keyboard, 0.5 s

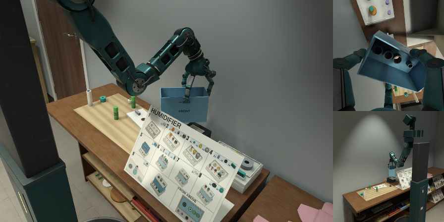R 139 464 915, -4 100 -3, -100 -4 -4, 111, tips 0 -64 153, 55 32 153, -55 32 153. Base. Camera 752, 3 52 85, 100 -5 0

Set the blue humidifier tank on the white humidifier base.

> d95 r14 s73 i1 e15 j1 x15
